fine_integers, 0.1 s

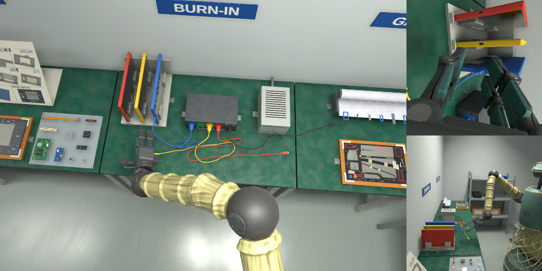R 941 -118 134, 86 -21 -46, 30 -51 80, 34. Base. Camera 468 -171 1306, 31 -13 -94, -39 -92 0
94129,-11841,13368,20163,9613,10536,3446,0,0,0

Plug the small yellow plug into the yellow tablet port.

93677,-12211,13336,20853,10980,11477,3447,-2,0,-3
